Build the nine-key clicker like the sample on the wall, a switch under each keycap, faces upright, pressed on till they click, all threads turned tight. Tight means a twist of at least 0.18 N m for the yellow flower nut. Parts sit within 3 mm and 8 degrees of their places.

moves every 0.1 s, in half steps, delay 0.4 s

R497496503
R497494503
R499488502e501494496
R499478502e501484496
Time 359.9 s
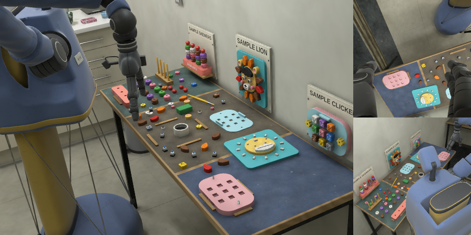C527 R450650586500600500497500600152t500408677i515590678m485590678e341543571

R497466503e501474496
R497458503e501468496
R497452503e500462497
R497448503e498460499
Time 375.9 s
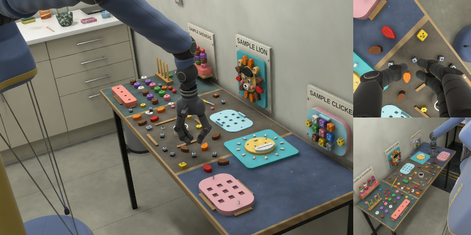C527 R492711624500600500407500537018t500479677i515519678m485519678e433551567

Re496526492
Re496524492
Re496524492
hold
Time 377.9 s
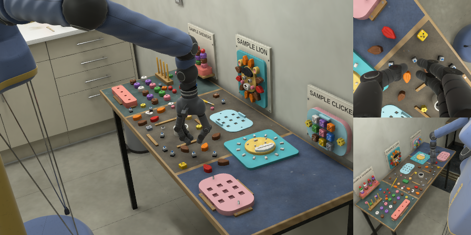C527 R492711624500600500407500537018t500479677i515519678m485519678e427565560

Re502514501
hold
Re498516496
hold
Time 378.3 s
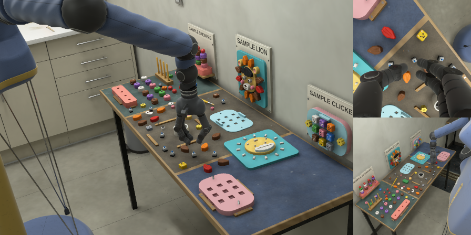C527 R491711624500600500407500537018t500479677i515519678m485519678e427567559

Re498516496
hold
Re500514497
hold
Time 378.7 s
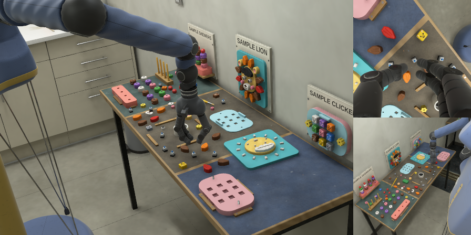C527 R491711624500600500407500537018t500479677i515519678m485519678e426569558

R499496502
Re501512498
hold
Re501514498
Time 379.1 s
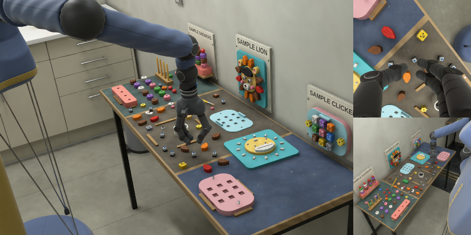C527 R492711624500600500407500537018t500479677i515519678m485519678e425572557

hold
hold
hold
hold
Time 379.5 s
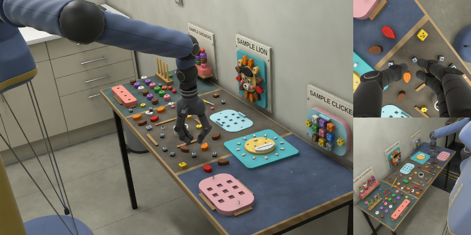C527 R492711624500600500407500537018t500479677i515519678m485519678e424574556

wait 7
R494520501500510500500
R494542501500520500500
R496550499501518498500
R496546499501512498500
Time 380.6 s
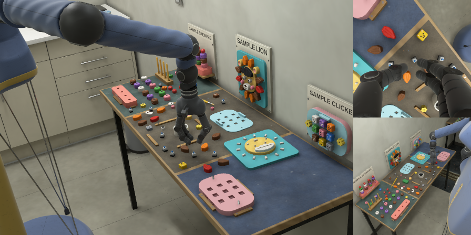C527 R492711624500600500407500537018t500479677i515519678m485519678e424574556

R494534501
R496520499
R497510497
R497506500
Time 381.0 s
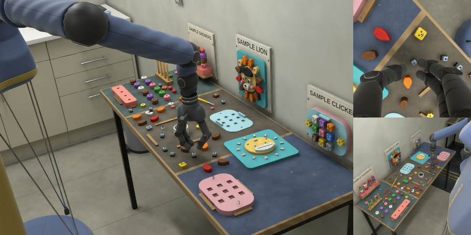C527 R491721624500600500412500547018t500479677i515519678m485519678e427576559

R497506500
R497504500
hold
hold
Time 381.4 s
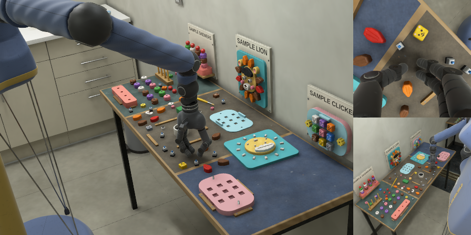C527 R491725624500600500412500548018t500479677i515519678m485519678e429576560

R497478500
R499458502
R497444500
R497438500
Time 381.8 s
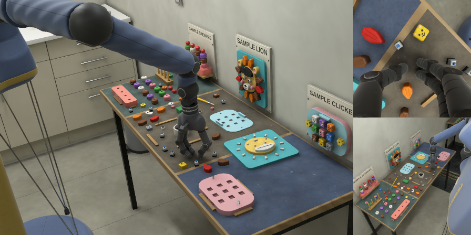C527 R491727624500600500412500548018t500479677i515519678m485519678e429576561

R497448500
R499462502
R499480502
R497492500
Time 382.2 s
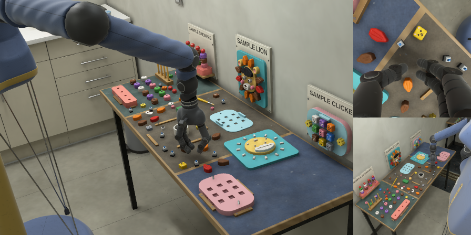C527 R491718624500600500412500548018t500479677i515519678m485519678e425574557

hold
hold
R497490475500466500500e489504488
R499484448500432500500
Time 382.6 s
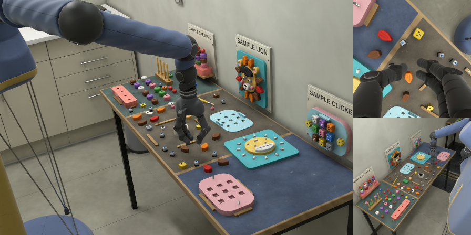C527 R491711625500600500412500548018t500479677i515519678m485519678e424573556

R500490436500420500500
R502504434498420499500
R501508457498444499500
R500502484500476500500
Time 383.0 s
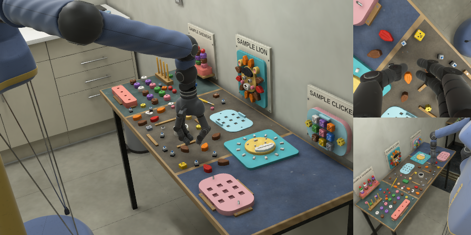C527 R491710621500600500405500532018t500479677i515519678m485519678e420573553

hold
hold
R497488500500488497500
R497482500501470498500
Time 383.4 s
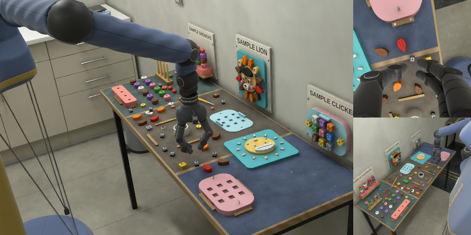C527 R492711610500600500401500484018t500479677i515519678m485519678e418570551

R497486503500442500500e503502503
R499494504500418500500e508502506
R499496504500412500500
R497498503500418500500
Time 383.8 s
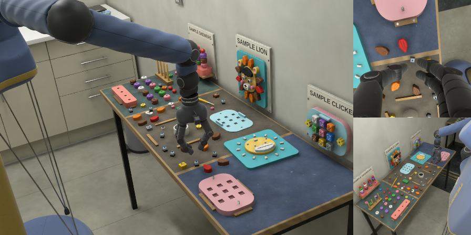C527 R492711610500600500402500480018t500479677i515519678m485519678e417570551

R497504503500440500500
R497510500500464500500
R497506500501484498500e506510505
R497500500501496498500
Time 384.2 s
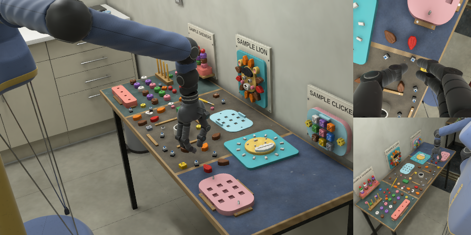C527 R492709610500600500427500431018t500479677i515519678m485519678e418569551

hold
hold
R497488500500514500500
R497482500500532500500
